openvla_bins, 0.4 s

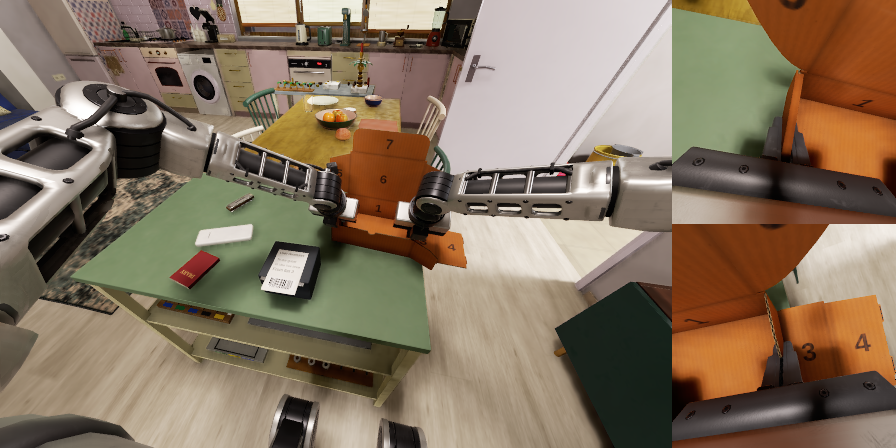R 199 24 585, 11 37 92, 97 18 -19, 2. L 13 -19 628, 17 21 96, 96 19 -21, 8. Base. Camera 435, 0 -73 -68

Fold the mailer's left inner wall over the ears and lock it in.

128 128 128 128 128 128 96 124 139 139 128 128 128 11 128 128 128
